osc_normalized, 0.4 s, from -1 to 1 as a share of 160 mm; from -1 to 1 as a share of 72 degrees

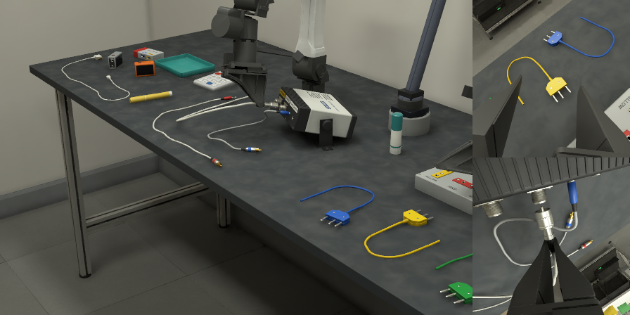R 327 -178 895, 27 27 -92, 28 90 34, 8. L 292 361 916, 74 -42 -53, -65 -64 -40, 75. Camera 1372 1274 1544, -51 -76 -40, -82 57 -3

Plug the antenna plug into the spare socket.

[-0.014, 0.006, -0.008, -0.002, -0.004, -0.004, 1.00, 0.000, 0.000, 0.000, 0.000, 0.000, 0.000, -1.00]
